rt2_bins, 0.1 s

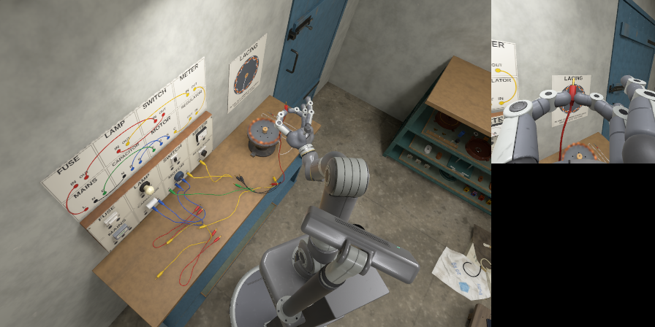R 612 -128 1382, 98 2 22, 2 -100 0, 4, tips 0 -16 160, 30 94 176, 0 12 161, -30 94 177. Base. Camera -119 443 2381, 47 -26 -85, -38 -92 7

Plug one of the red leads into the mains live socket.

0 125 123 127 128 129 137 255 128 130 127 128 128 128 128 126 126 128 128 128 128 128 128
